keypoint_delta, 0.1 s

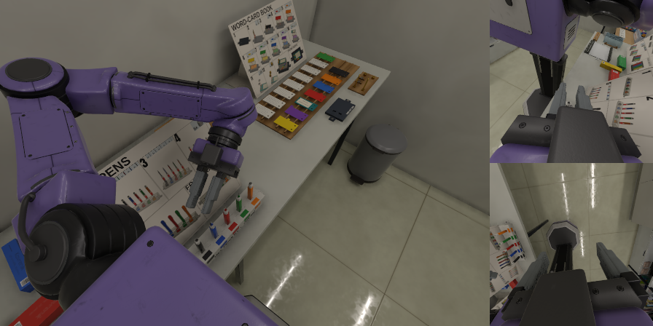R 346 256 83, 0 100 0, 81 0 -59, 94. L -88 421 205, -34 45 -83, -93 -2 37, 22. Base. Head 36 54. Camera 672, 0 81 59, 100 0 0

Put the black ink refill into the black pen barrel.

R501500501 L531487550537512487541513502 B500500500 E499500
